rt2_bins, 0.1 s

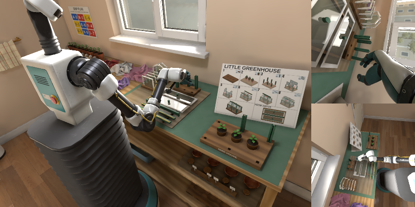R 581 -339 917, 56 -50 -66, 63 77 -5, 29, tips 15 25 124, 23 68 125, 6 69 126, -10 40 66, -22 39 60. Base. Camera -419 -772 1555, 66 48 -58, 51 -85 -13

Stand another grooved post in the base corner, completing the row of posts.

0 136 145 128 130 129 141 178 128 128 128 128 128 128 128 128 128 128 128 128 128 128 128 128 128 128
